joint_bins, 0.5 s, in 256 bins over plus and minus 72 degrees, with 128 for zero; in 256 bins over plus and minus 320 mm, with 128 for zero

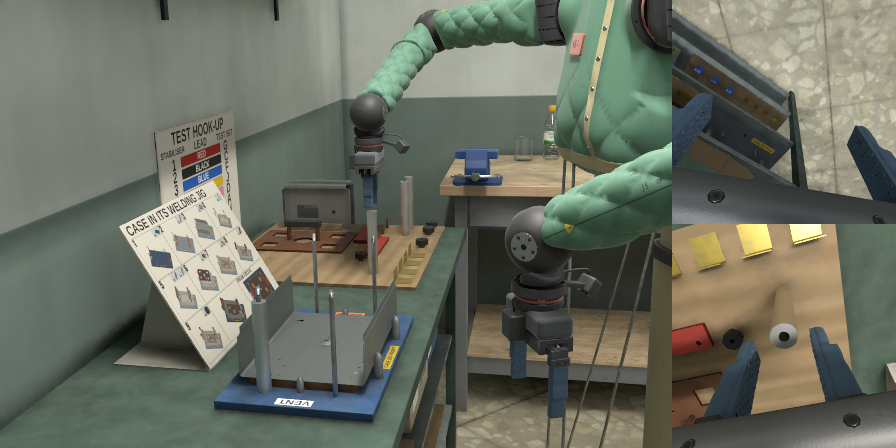R joints 83 79 -110 133 69 -71 84, 491 -385 189, 0 0 -100, 43 90 0, 42. L joints 84 83 -123 129 62 -61 53, 453 456 102, 0 0 -100, 0 100 0, 110. Torso joints 911. Base. Camera 871 1358 583, -16 -96 -24, -98 18 -4

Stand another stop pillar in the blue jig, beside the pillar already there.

125 127 127 126 125 131 129 97 128 128 128 128 128 128 128 255 128 128 128 128
